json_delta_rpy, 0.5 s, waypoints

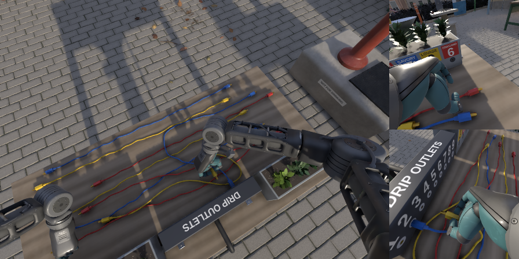R 341 -112 46, -25 -42 -87, -29 89 -34, 3, tips 19 34 106, 18 58 107, 6 46 62, -10 44 56. L 199 441 49, -10 38 -92, 97 23 -1, 14, tips 17 -26 106, 17 -68 107, 6 -43 74, -10 -40 66. Base. Camera 217 -11 793, 39 -8 -92, -19 -98 0

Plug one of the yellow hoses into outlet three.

{"right": {"position": {"x": -27.5, "y": -9.7, "z": -14.5}, "rotation": {"roll": 0.4, "pitch": -1.0, "yaw": 0.4}, "grip": 0.00, "thumb": {"thumb_x": 1.1, "thumb_y": 8.3, "thumb_z": -4.0}, "index": {"index_x": 1.1, "index_y": -7.7, "index_z": -3.9}, "middle": {"middle_x": 0.0, "middle_y": 0.0, "middle_z": -0.1}, "ring": {"ring_x": 0.0, "ring_y": 0.0, "ring_z": 0.1}}, "left": {"position": {"x": 0.2, "y": -0.2, "z": -0.1}, "rotation": {"roll": 0.1, "pitch": 0.0, "yaw": 0.0}, "thumb": {"thumb_x": 0.1, "thumb_y": -0.1, "thumb_z": 0.0}, "index": {"index_x": -0.1, "index_y": -0.4, "index_z": -0.3}, "middle": {"middle_x": 0.0, "middle_y": 0.0, "middle_z": 0.1}, "ring": {"ring_x": -0.1, "ring_y": -0.5, "ring_z": -0.4}}, "base": {"forward": 0.0, "left": -0.1, "turn_left": 0.0}}
